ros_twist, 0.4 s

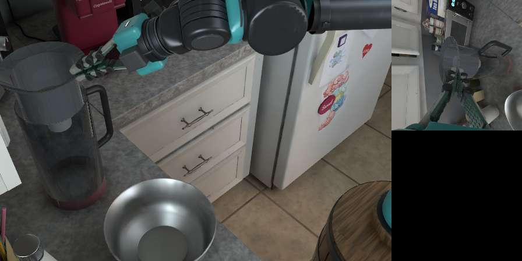R 701 543 1270, 70 49 -51, -42 -29 -86, 2. Camera 83 828 1763, 53 -47 -70, -67 -74 0

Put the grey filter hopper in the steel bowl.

twist: {linear: {x: -0.029, y: -0.005, z: 0.165}, angular: {x: 0.00, y: 0.00, z: 0.00}}
gripper: {position: 0.000}
